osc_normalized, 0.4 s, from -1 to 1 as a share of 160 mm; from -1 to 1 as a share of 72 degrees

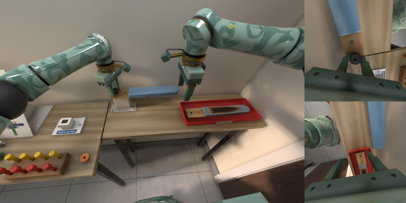R 488 -186 982, 0 0 -100, 100 -7 0, 76. L 607 108 909, 0 0 -100, -88 48 0, 33. Base. Camera 178 -11 1290, 65 -10 -75, -15 -99 0

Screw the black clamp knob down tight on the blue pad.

[0.000, 0.000, 0.000, 0.000, 0.000, 0.000, -0.39, -0.001, -0.001, 0.003, -0.001, 0.004, 0.512, 0.14, 0.000, 0.000, 0.000]
